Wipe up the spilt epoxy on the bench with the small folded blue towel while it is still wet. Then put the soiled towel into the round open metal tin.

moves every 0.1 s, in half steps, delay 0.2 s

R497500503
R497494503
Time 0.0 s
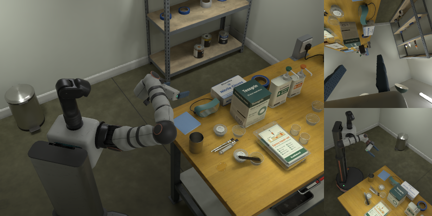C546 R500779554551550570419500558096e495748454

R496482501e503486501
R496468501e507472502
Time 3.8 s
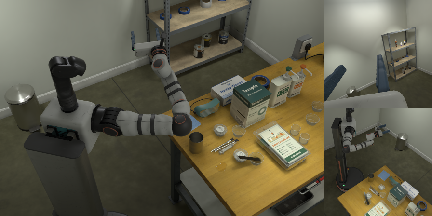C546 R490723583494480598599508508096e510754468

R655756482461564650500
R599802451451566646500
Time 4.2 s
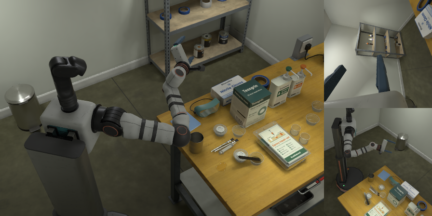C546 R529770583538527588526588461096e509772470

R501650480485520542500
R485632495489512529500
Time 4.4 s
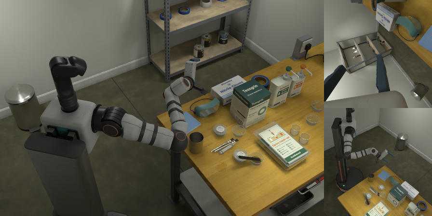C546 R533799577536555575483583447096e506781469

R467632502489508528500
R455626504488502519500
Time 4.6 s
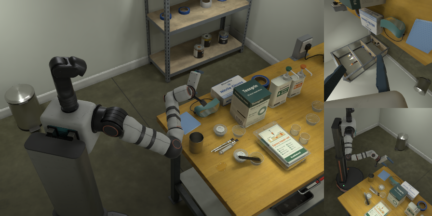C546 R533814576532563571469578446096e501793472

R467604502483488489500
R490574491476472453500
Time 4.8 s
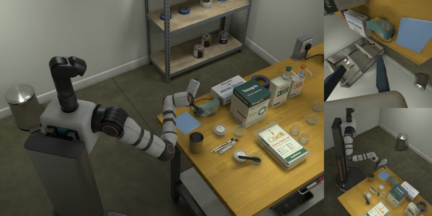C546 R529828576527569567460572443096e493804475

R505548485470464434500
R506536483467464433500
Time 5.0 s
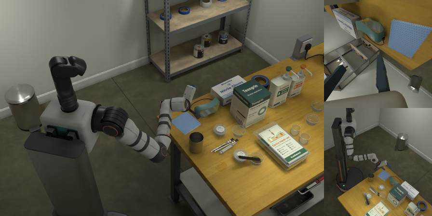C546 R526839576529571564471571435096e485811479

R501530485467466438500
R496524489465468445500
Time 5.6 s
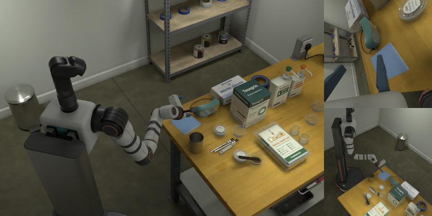C546 R526849572552566554541536416096e469820481

R487508494478482474500
R489506498482486479500
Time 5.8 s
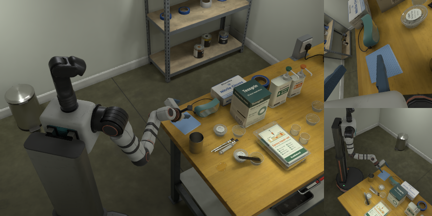C546 R525851571557564552553520418096e466822482

R491504499486488486500
R492502501493492492500
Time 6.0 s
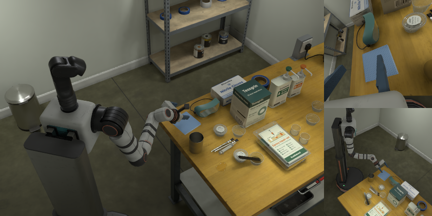C546 R523852570559562551560508420096e463822482

R496500499496498495500
hold
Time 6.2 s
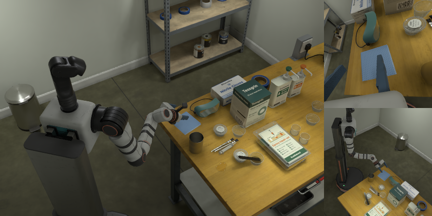C546 R523853570560562551563501423096e461823482

hold
hold
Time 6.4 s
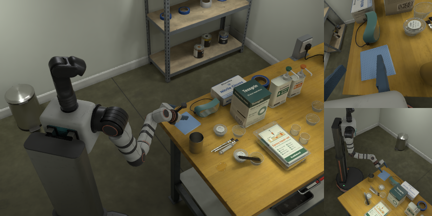C546 R522853570561562550564500423096e461823482

hold
R497498499
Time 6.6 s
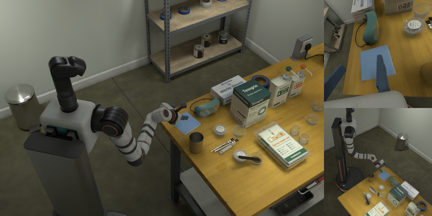C546 R522853570561562550564500423096e461823483

R496498499
hold
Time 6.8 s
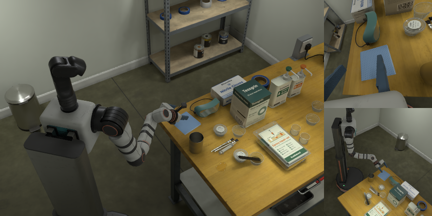C546 R522853570561562550564500423096e461823483

hold
hold
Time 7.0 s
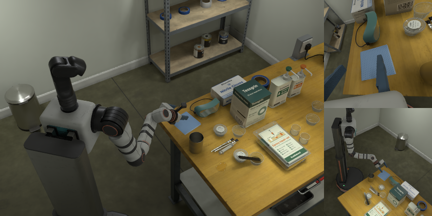C546 R522853570561562550564500423096e460823482

R505516502500500500480
R515534505500500500468
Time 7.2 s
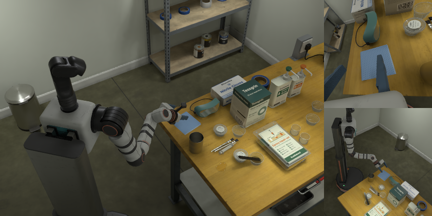C546 R522853570561562550564500423096e460823482

R520548508
R520558508
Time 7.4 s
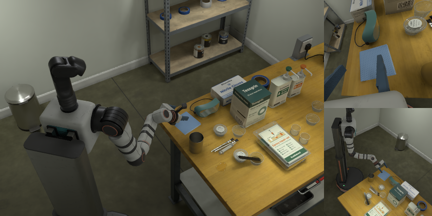C546 R523855571561562550563500423096e461823483

R513554506
R505544502
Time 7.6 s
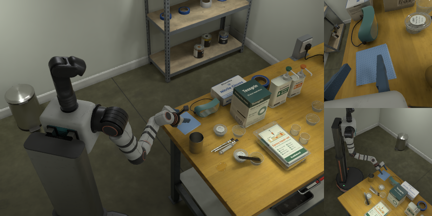C546 R526861572561562550563500423068e461823485

R500530500
R497518499
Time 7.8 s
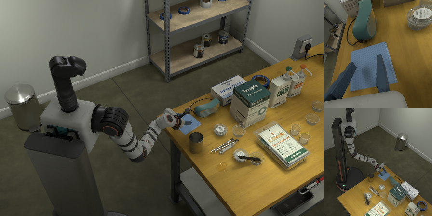C546 R527867572561562550563500423064e462822487

hold
hold
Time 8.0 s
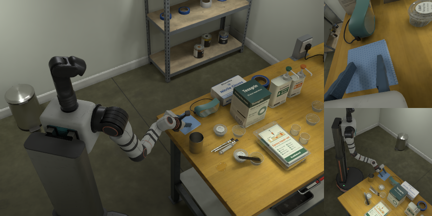C546 R528870572561562550563500423064e462822488

hold
hold
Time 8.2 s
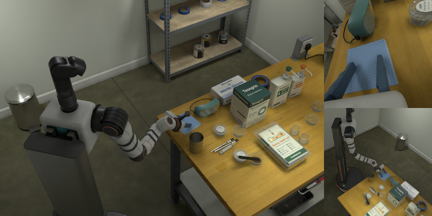C546 R527870572561562550563500423064e462822488

R498502501
hold
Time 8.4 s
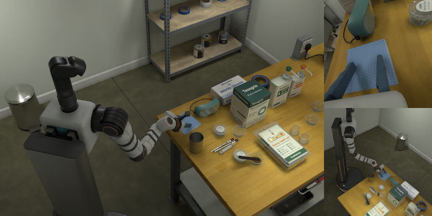C546 R527870572561562550563500423064e462822488

R497504499
hold
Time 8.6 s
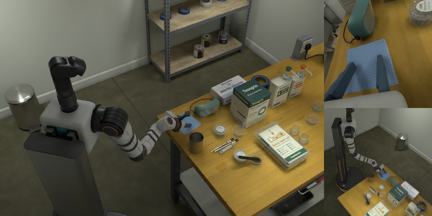C546 R527870572561561550564500423064e462822488

hold
R496504501500500500487
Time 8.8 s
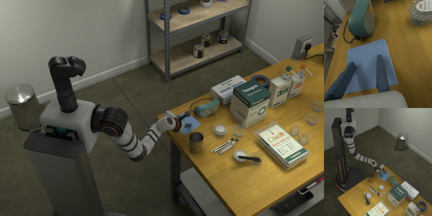C546 R527870572561561550564500423064e462822488

R494504507
R491502510498500501474
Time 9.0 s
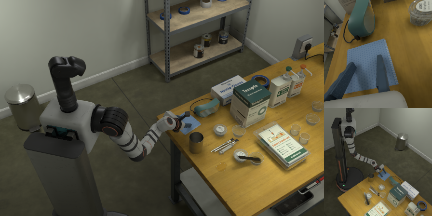C546 R527870572561561550564500423064e462822488

R489502510
R489504510498500501487
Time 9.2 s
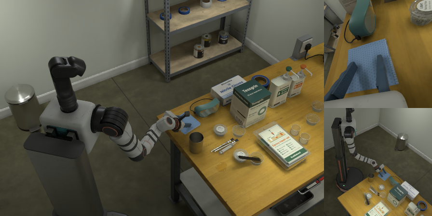C546 R527870573561561551563500423052e462822489

R491504510
R491502510500500500487
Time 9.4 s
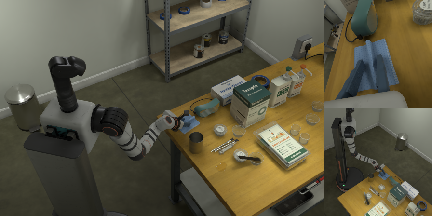C546 R526870574561561550564500423034e461822490

R490502512
R490504512498500501487
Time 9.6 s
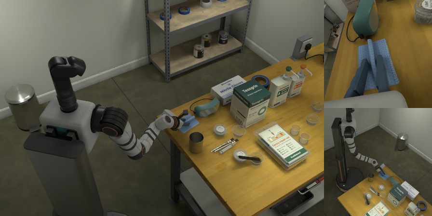C546 R525870575561561550563500423022e460822491

R489504510
R492502507
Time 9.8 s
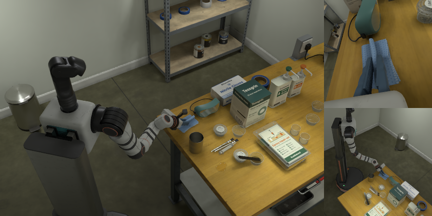C546 R524870577561561550563500423009e460822492

R495504504
hold
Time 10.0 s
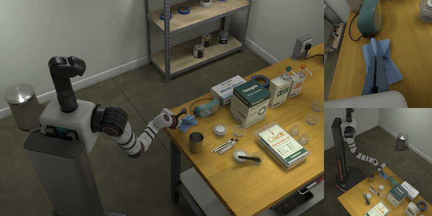C546 R523870578561561550563500423003e459822493

hold
R505486496500502500500
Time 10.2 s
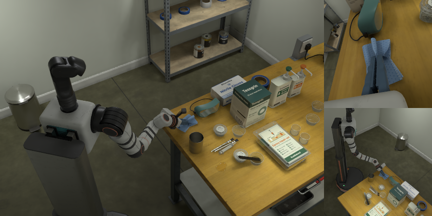C546 R523870578561561550563500423003e459822493

R515468488500506500500
R532450476500514500500
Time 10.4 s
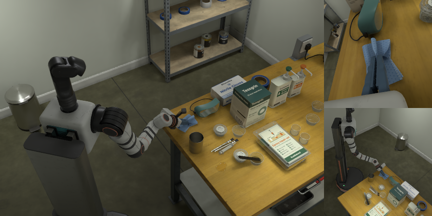C546 R523870578561561550563500423003e459822493

R545442460498520501500
R552440449497524503500
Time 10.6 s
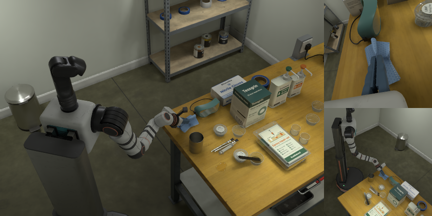C546 R526866576563562548561500421003e460822492

R556440443497528503500
R562444441498530505500
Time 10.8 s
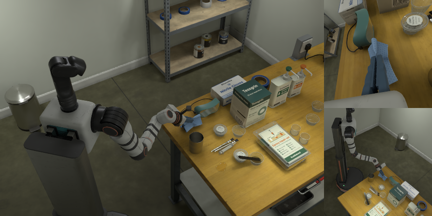C546 R531860571565562543554500416003e463821490

R566448442498532505500
R569462445500534506500
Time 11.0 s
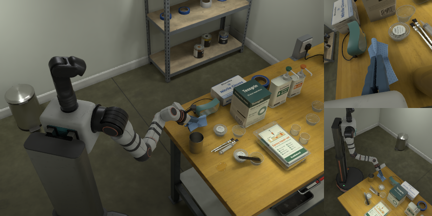C546 R538853565568564535545501411003e467820487

R573476443502534506500
R568494435507532506500
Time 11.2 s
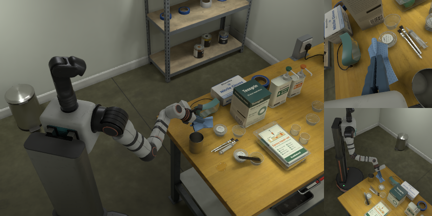C546 R545848559570566527535501406003e473818486

R557508424512528509500
R542516412511526513500
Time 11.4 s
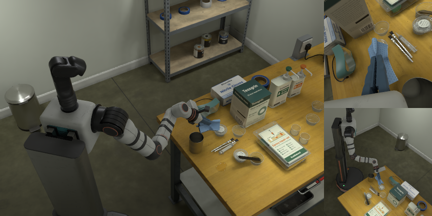C546 R554847553571568519523504403003e479815485

R528518407506528517500
R518524404500528517500
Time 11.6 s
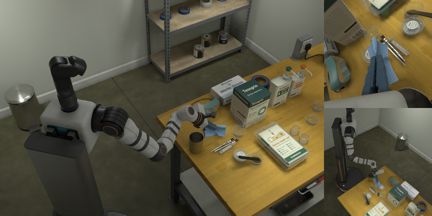C546 R560848544570570515512509401003e484812480

R514530405495528515500
R511532409491528512500
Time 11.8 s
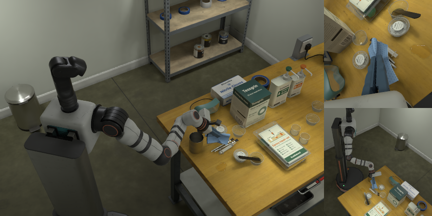C546 R563851533566574509501511401003e489807473

R510532416490528508500
R507530427491522503500
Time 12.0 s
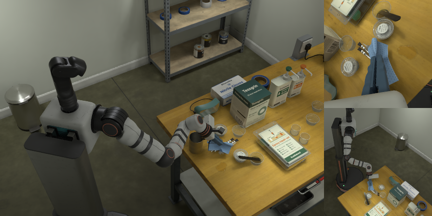C546 R565855523563578501490509401003e493803467

R505526443492516501500
R503522463494512500500
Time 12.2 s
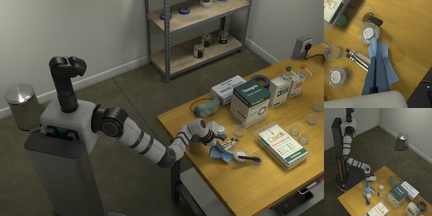C546 R566858514560579492480505402003e494801465

R501518478
R497510492498502501500
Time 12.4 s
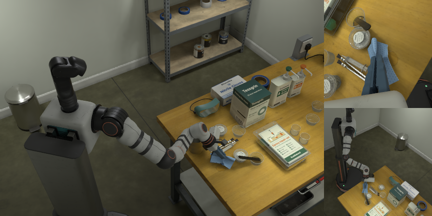C546 R567861508560579486475502403003e494801464

hold
hold
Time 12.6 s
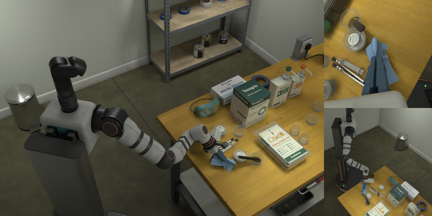C546 R567863506559579485473501404003e493802464

hold
hold
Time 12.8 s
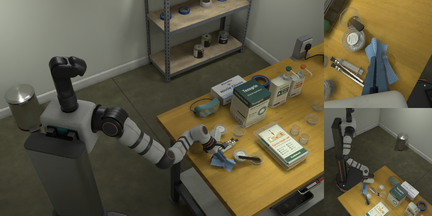C546 R567863507559579484473501404003e493802464

R499510498497500499500
R499522498
